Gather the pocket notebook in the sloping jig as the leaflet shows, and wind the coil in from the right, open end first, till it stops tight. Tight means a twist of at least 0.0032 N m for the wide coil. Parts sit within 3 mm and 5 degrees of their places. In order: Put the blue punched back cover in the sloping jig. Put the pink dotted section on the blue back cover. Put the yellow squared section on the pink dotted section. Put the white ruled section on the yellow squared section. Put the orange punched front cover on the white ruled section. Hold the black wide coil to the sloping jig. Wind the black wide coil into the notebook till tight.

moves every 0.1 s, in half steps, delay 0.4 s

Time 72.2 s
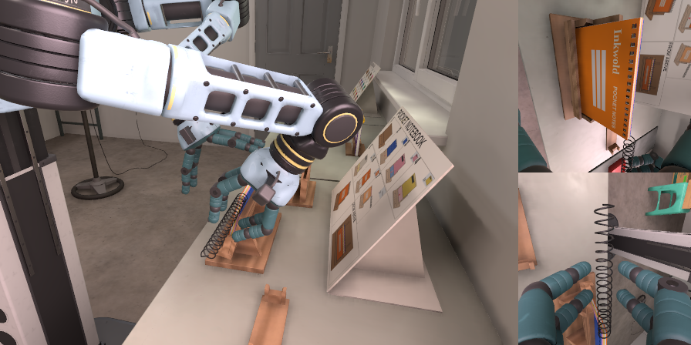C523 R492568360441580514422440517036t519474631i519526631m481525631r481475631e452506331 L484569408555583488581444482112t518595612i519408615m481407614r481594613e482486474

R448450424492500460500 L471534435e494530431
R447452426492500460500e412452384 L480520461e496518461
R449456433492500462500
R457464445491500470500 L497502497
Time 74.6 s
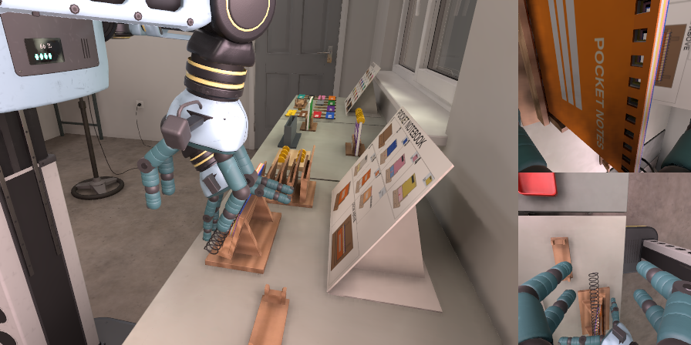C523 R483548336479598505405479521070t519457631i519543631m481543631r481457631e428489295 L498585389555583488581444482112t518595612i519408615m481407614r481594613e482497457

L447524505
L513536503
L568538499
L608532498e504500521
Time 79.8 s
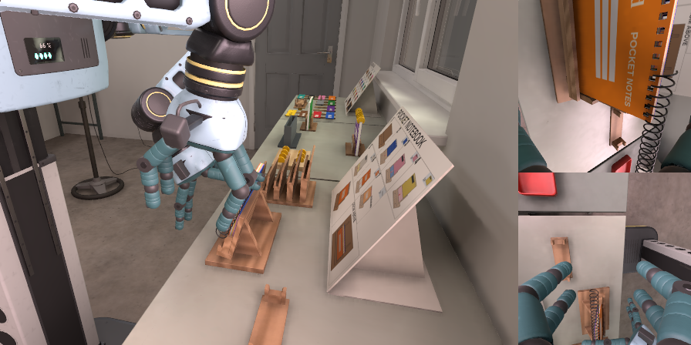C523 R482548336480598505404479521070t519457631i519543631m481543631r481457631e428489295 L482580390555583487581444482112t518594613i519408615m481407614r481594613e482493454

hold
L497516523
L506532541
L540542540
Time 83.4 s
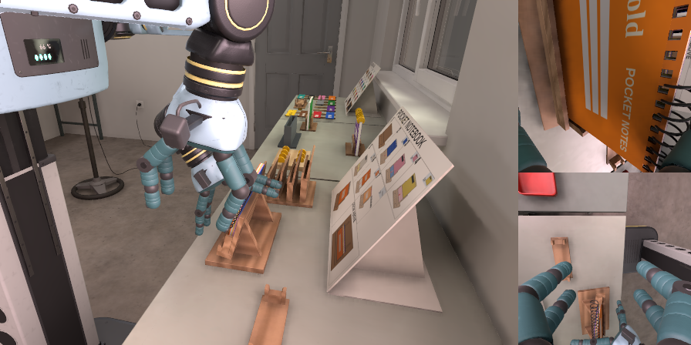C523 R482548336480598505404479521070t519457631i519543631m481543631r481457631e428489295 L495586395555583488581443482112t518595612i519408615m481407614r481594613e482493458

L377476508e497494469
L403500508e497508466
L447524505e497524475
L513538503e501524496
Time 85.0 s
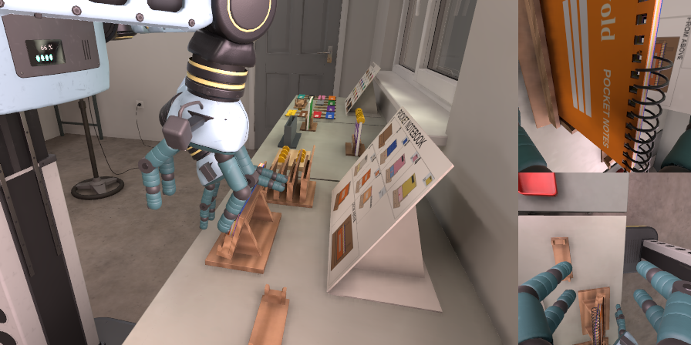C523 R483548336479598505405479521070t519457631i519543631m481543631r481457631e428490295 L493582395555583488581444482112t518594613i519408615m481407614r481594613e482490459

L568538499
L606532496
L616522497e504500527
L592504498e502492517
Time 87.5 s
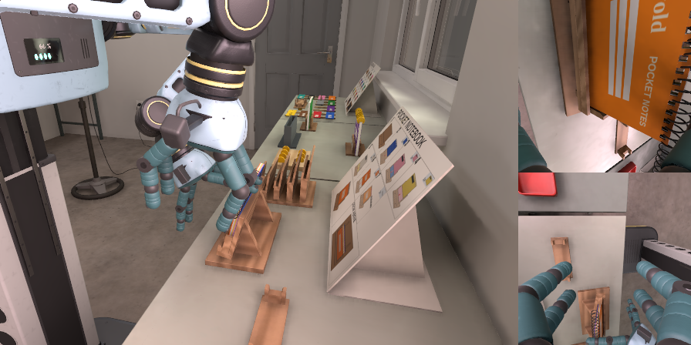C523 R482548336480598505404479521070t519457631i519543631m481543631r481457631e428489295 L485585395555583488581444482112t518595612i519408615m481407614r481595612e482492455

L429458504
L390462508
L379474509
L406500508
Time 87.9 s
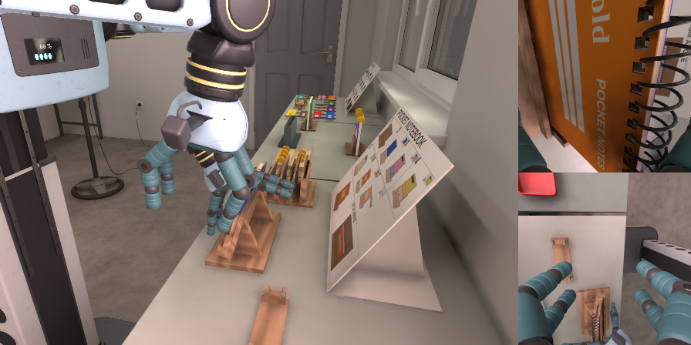C523 R483548336479598505405479521070t519457631i519543631m481543631r481457631e428489295 L498585394555583488581444482112t518594613i519408615m481407614r481594613e482490458

L449522505e497520475
L512538502502500501500e501516493
L568538499e502510510
L606532496e504506521
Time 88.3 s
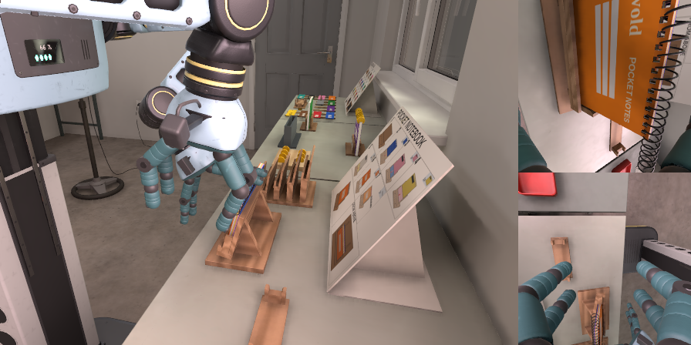C523 R482548336480598505404479521070t519457631i519543631m481543631r481457631e428489295 L483580395555583487581444482112t518594613i519408615m481407614r481594613e482488457

L616522497e504500524
L592504498e502492517
L551482501
L487466503
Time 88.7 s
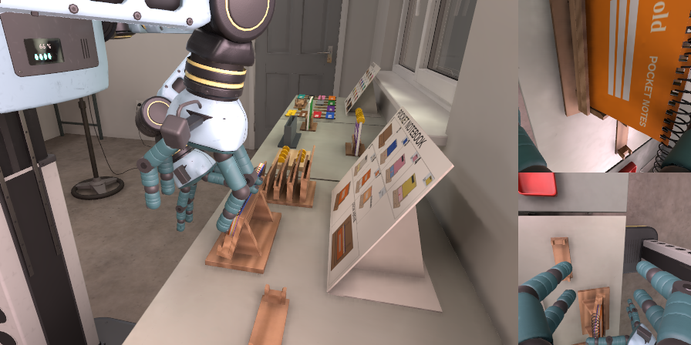C523 R482548336480598505404479521070t519457631i519543631m481543631r481457631e428489295 L485585395555583488581444482112t518595612i519408615m481407614r481595612e482491454

L432456504
L388462507e497486482
L377474508e497494472
L404500507
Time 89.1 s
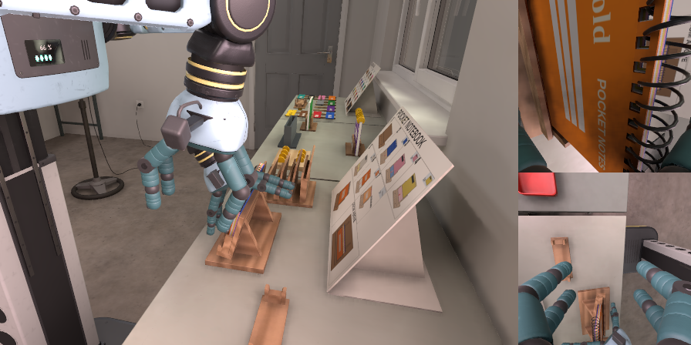C523 R483548336479598505405479521070t519457631i519543631m481543631r481457631e428490295 L499585394554583488581444482112t518594613i519408615m481407614r481594613e482490457

L449524505
L514538501
L568538499
L608532498e504506521
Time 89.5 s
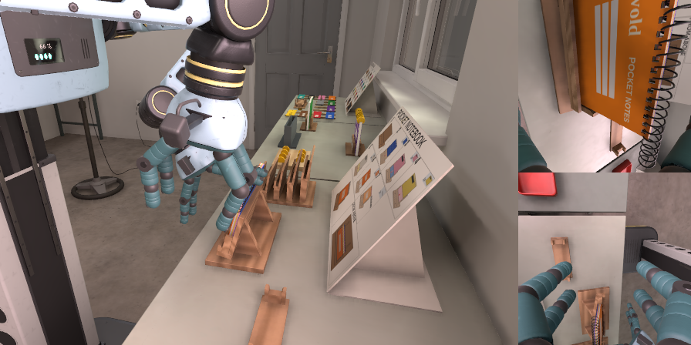C523 R482548336480598505404479521070t519457631i519543631m481543631r481457631e428489295 L483580395555583488581444482112t518594613i519408615m481407614r481594613e482487456

L616522497e504498524
L592504498e502490517
L551482501
L487466503
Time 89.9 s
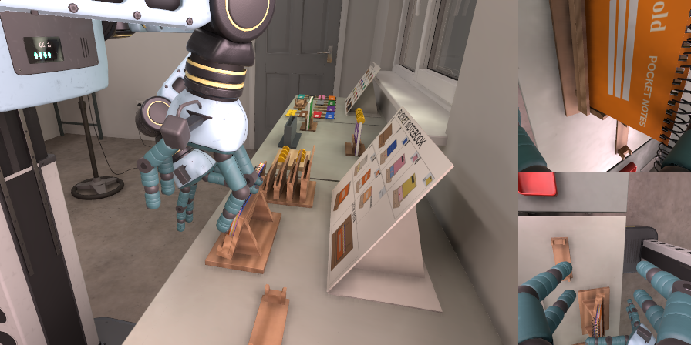C523 R482548336480598505404479521070t519457631i519543631m481543631r481457631e428489295 L485585395555583488581444482112t518595612i519408615m481407614r481595612e482491454

L431456506
L390462508e497486485
L377474508e496498471
L404500507e497512469
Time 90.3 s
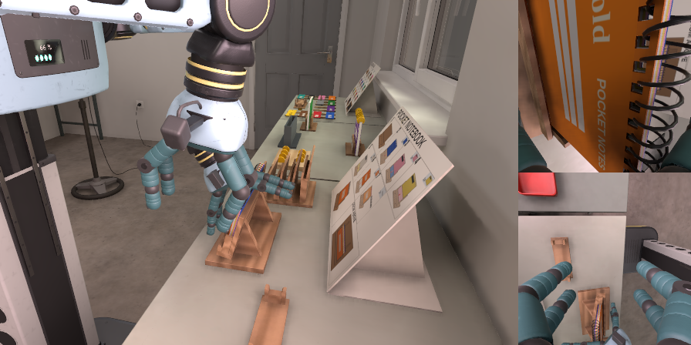C523 R483548336480598505405479521070t519457631i519543631m481543631r481457631e428490295 L499585394555583488581444482112t518594613i519408615m481407614r481594613e482490457

L447524505e497524475
L514538501e501522496
L568540499e502516510
L608532498e504508521
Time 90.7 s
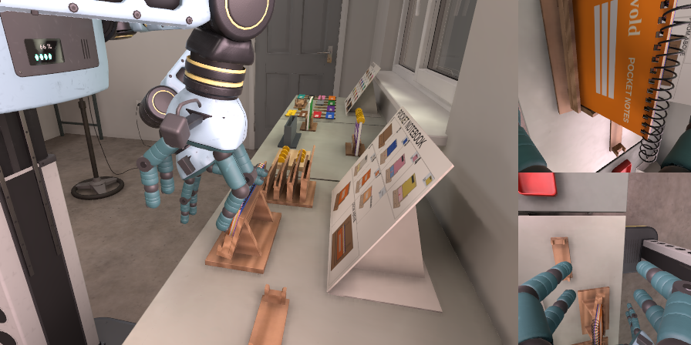C523 R482548336480598505404479521070t519457631i519543631m481543631r481457631e428489295 L483580395555583488581444482112t518594613i519408615m481407614r481594613e482487456

L616522497e504500521
L592502498
L552482499
L489466501
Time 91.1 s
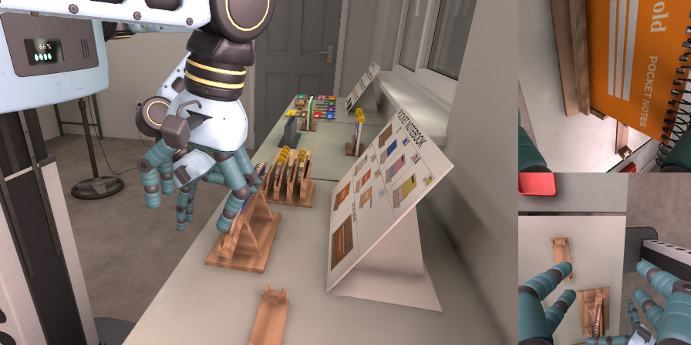C523 R482548336480598505404479521070t519457631i519543631m481543631r481457631e428489295 L485585395555583488581444482112t518595612i519408615m481407614r481595612e482490453

L431458506
L390462508e497482485
L379474509e494498469
L404500507e495510465
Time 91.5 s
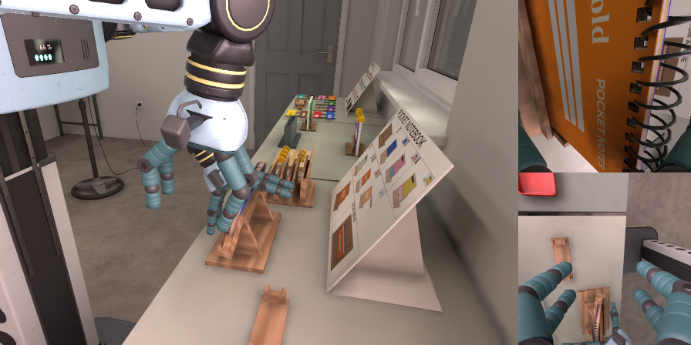C523 R483548336479598505405479521070t519457631i519543631m481543631r481457631e428489295 L499585394555583488581444482112t518594613i519408615m481407614r481594613e482489456

L447524505
L513538503
L568538499
L606532496e505506525
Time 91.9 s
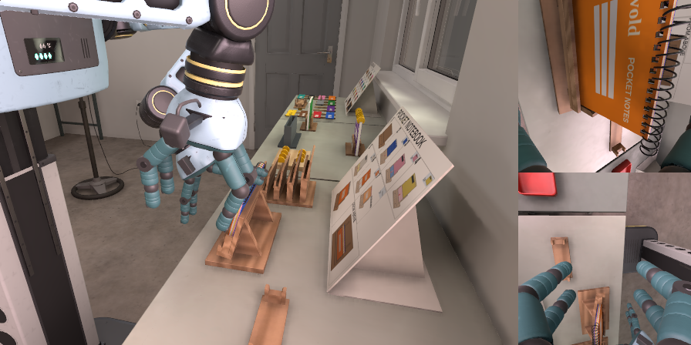C523 R482548336480598505404479521070t519457631i519543631m481543631r481457631e428489295 L483580395555583488581444482112t518594613i519408615m481407614r481594613e482486455

L619522496e504500521
L592504498
L552482499
L487466503
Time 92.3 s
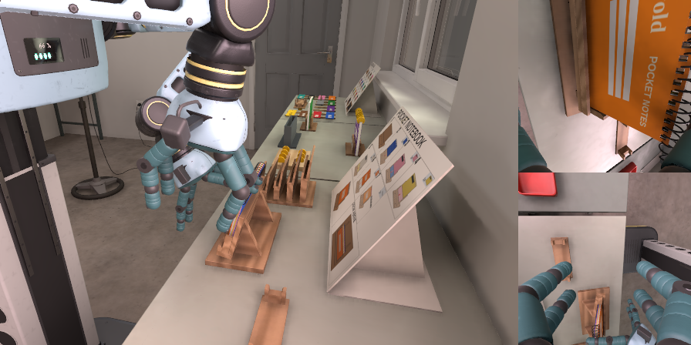C523 R482548336480598505404479521070t519457631i519543631m481543631r481457631e428489295 L485585395555583488581444482112t518595612i519408615m481407614r481595612e482490453

L431458506
L390462508e497484487
L380472508e496490473
L410484506
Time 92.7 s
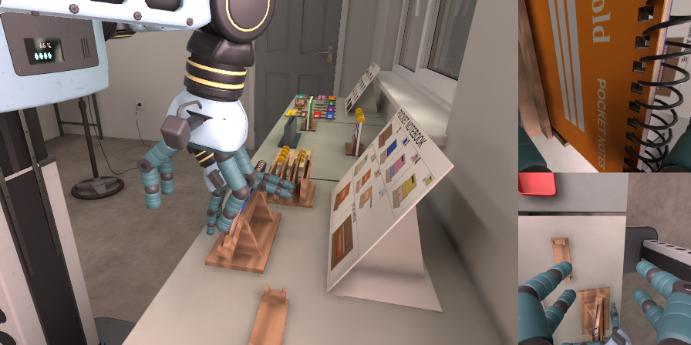C523 R483548336479598505405479521070t519457631i519543631m481543631r481457631e428489295 L499585394555583488581444482112t518594613i519408615m481407614r481594613e482489456

L448492504
hold
hold
hold
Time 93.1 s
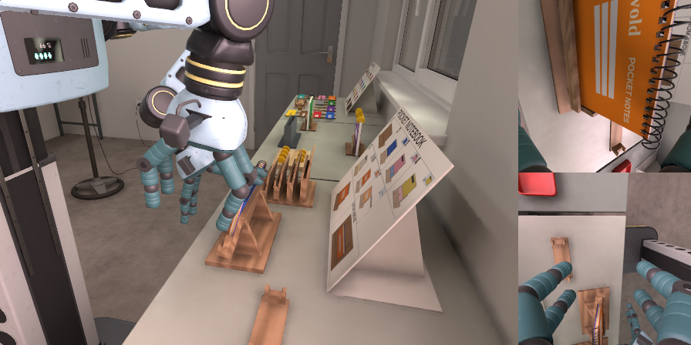C523 R482548336480598505404479521070t519457631i519543631m481543631r481457631e428489295 L483580395555583488581444482112t518594613i519408615m481407614r481594613e482486455

hold
hold
L495516503
L495530503
L513536503
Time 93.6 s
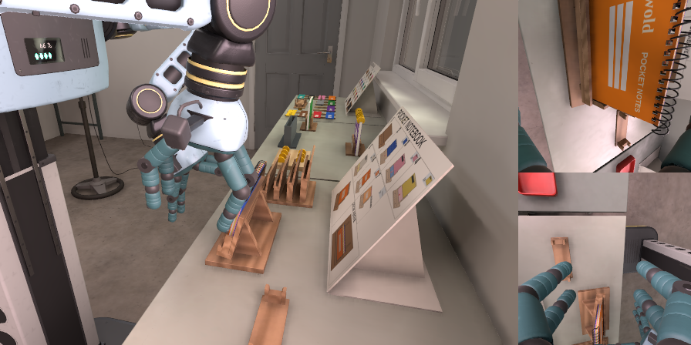C523 R482548336479598505405479521070t519457631i519543631m481543631r481457631e428489295 L479579395555583488581444482112t518594613i519408615m481407614r481594613e481486453

L537530499
L555522499
L562516499e503498515
L551496501
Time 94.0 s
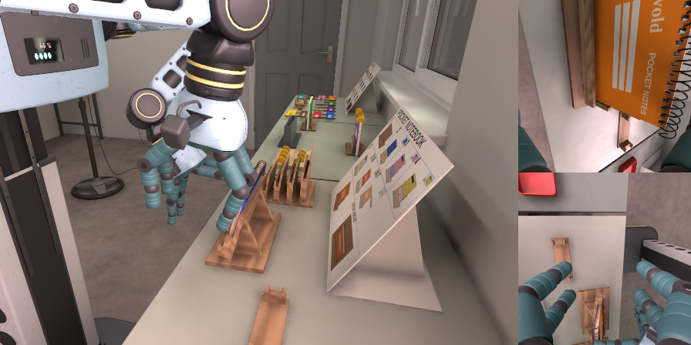C523 R482548336480598505404479521070t519457631i519543631m481543631r481457631e428489295 L479582396555583488581444482112t518594613i519408615m481407614r481594613e481488452

L531476500
L497462500
L466462503
L442474504
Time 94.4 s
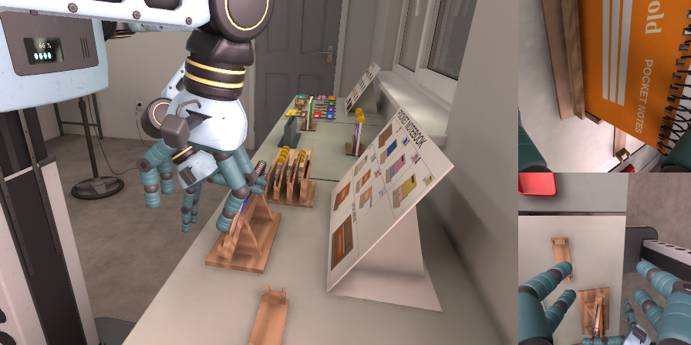C523 R482548336480598505404479521070t519457631i519543631m481543631r481457631e428489295 L487585395555583488581444482112t518595612i519408615m481407614r481595612e482490453

L434488505e498496483
L445510507
L470528509
L522540505
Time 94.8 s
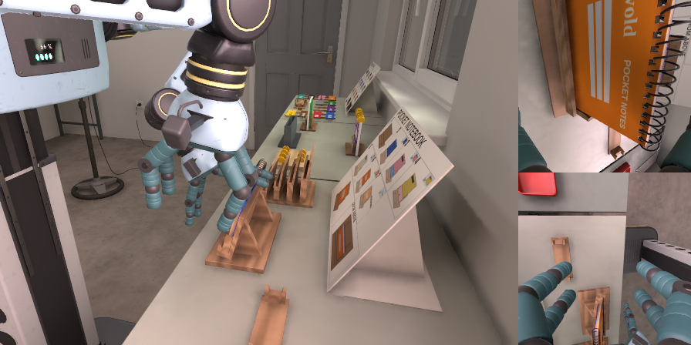C523 R483548336479598505405479521070t519457631i519543631m481543631r481457631e428489295 L487580395555583488581444482112t518594613i519408615m481407614r481594613e482486455

L571538501e505514517
L608532498e505506525
L616522497e506510533
L593504496e507512539
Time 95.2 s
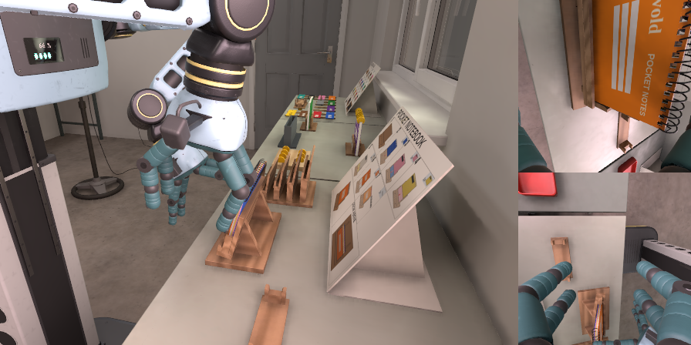C523 R482548336480598505404479521070t519457631i519543631m481543631r481457631e428489295 L479582396555583488581444482112t518594613i519408615m481407614r481594613e481487452

Re500506500 L557482500
L516464508
L485448516
L463432524
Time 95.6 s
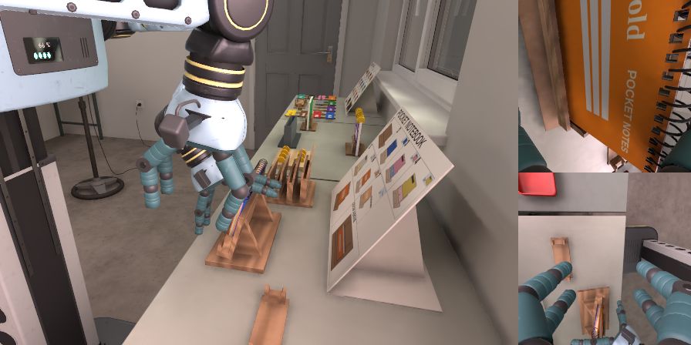C523 R482548336480598505404479521070t519457631i519543631m481543631r481457631e428489295 L495587395555583488581444482112t518595612i519408615m481407614r481594613e482489455

L450422529e494446529
L448420532e493442533
L451424532e490444531
L457436527
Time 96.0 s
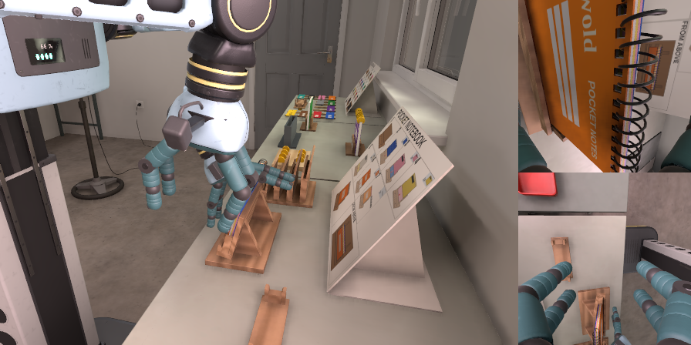C523 R483548336479598505405479521070t519457631i519543631m481543631r481457631e428490295 L498581396554583488581444482112t518594613i519408615m481407614r481594613e482488460

L467448522
L476466514
hold
L495494503500500500500
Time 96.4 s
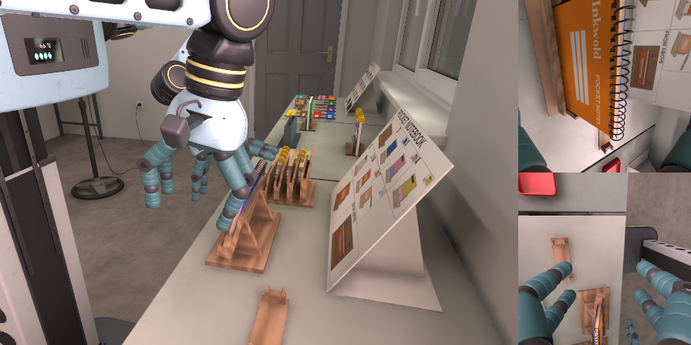C523 R482548336479598505405479521070t519457631i519543631m481543631r481457631e428490295 L490569401555583488581444482112t518594613i519408615m481407614r481594613e481480466

hold
hold
L499500502
hold
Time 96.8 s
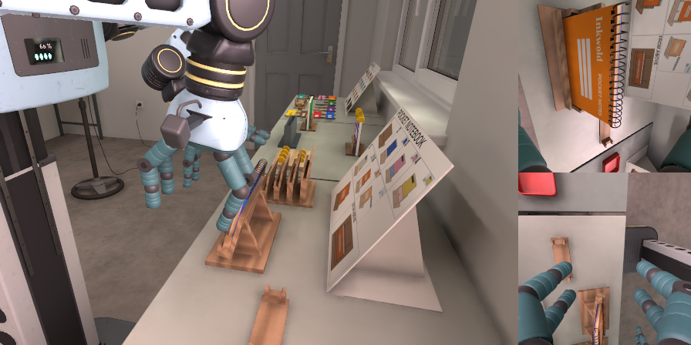C523 R482548336480598505405479521070t519457631i519543631m481543631r481457631e428490295 L486563403555583488581444482112t518594613i519408615m481407614r481594613e480475469

hold
hold
hold
hold
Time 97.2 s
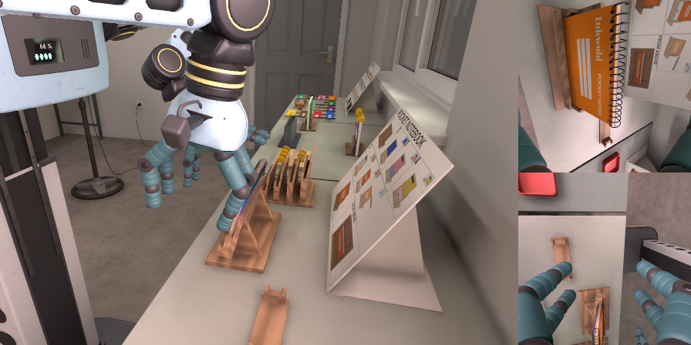C523 R482548336479598505404479521070t519457631i519543631m481543631r481457631e428490295 L487563403555583488581444482112t518594613i519408615m481407614r481594613e480475469

hold
hold
hold
hold
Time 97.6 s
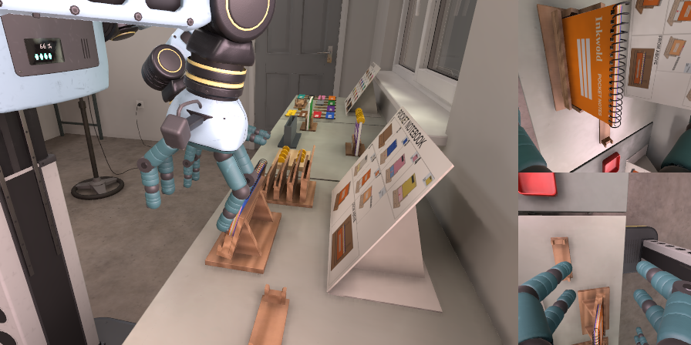C523 R482548336480598505404479521070t519457631i519543631m481543631r481457631e428490295 L487563403555583488581444482112t518594613i519408615m481407614r481594613e480475469

done
